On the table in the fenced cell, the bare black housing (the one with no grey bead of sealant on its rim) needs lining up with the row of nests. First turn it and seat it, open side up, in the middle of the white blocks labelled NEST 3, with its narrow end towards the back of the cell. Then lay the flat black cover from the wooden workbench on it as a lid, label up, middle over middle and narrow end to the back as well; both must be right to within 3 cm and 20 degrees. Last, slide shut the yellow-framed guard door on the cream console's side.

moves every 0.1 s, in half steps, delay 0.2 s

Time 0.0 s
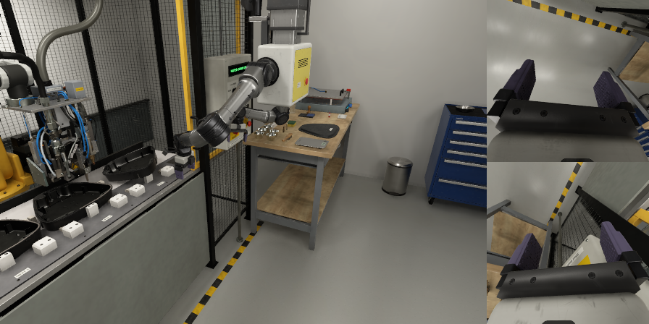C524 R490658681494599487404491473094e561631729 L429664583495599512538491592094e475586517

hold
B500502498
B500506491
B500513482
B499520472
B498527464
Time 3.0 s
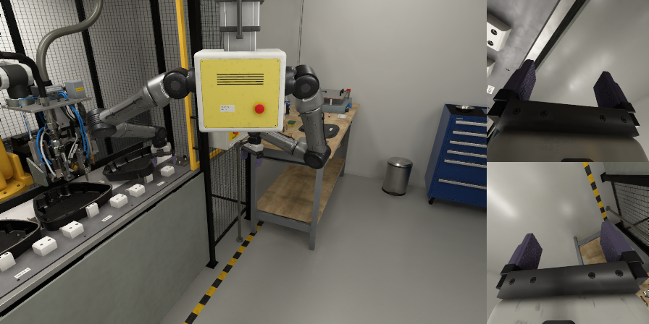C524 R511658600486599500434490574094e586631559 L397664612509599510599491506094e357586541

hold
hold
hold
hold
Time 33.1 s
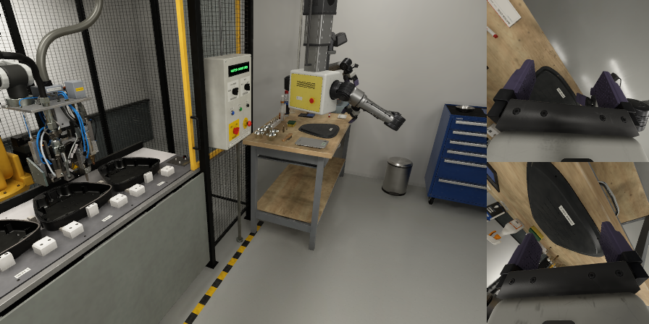C524 R704661821470580552540560431094e750641724 L720603860546587519539500408094e644586908

R478510513500502500460
R455522528500502500460
R432532541502504501460
R421538548502504501500
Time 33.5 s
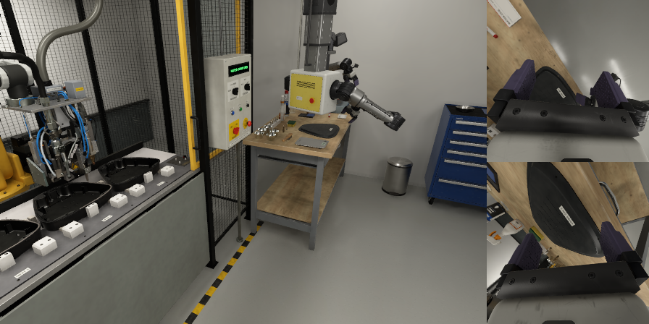C524 R701663823470580552539560431094e749645728 L720603860546587519539500408094e644586908

R413542551502504501460
R412542553500504500460e446564583
R417540551500506500460e445554574
R428538546502506501460e446546561
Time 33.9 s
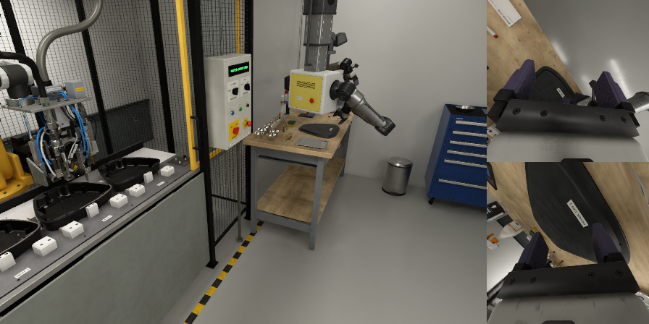C524 R684671833471579554537561430062e739660745 L720603861546587519539500408094e644586908

R445536533502502501460
R467532520500500500461
R485532512
R493530508
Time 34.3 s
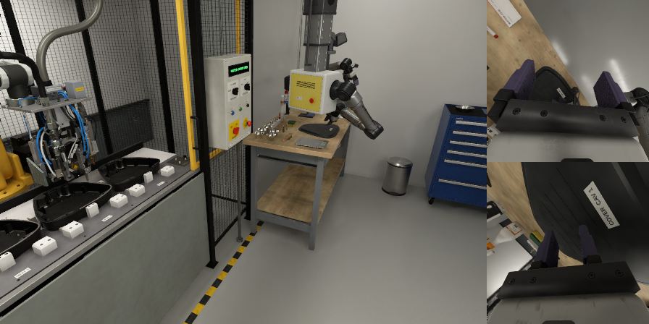C524 R670680842473579555535561429022e729667754 L720603861546587519539500408094e644586908

R493530506
R493526506
R497518503
hold
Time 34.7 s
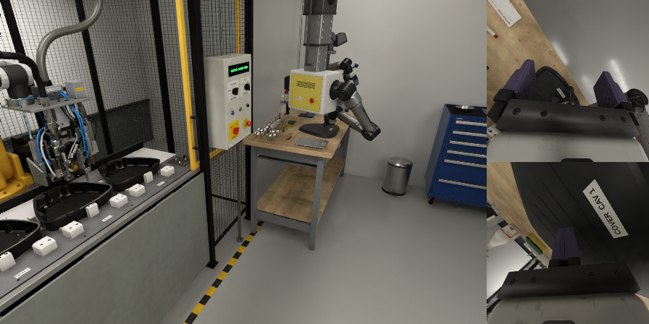C524 R668686844473579555535561429000e726670754 L720603861546587519539500408094e644586908

hold
hold
R500500500
R500510500
R500520500
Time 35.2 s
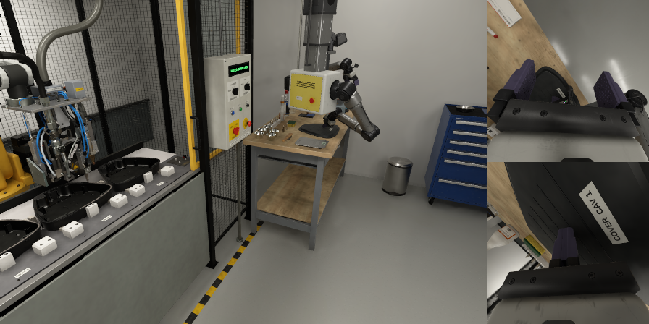C524 R668687844473579555535561429000e726670753 L720603861546587519539500408094e644586908

R500520500
R500514500
R500516500
R503514499
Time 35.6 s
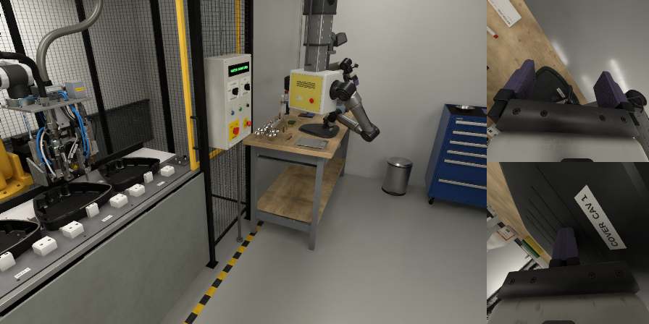C524 R668689844472579555535562430000e725670752 L720603861546587519539500408094e644586908

R516512491
R534512483
R549510476
R553510472
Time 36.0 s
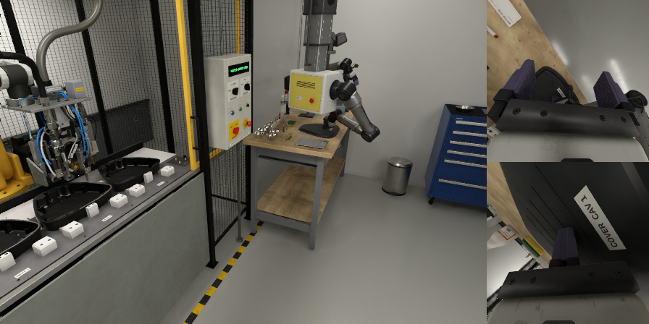C524 R671689843471578556535563430000e727669749 L720603861546587519539500408094e644586908

R552510474
R552510474
R553510472
R553510472
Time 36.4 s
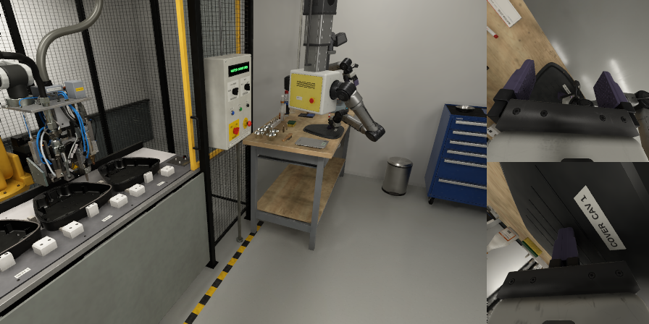C524 R681689838471578556535562430000e733665741 L720603861546587519539500408094e644586908

R548510475
R539510480
R526510488
hold
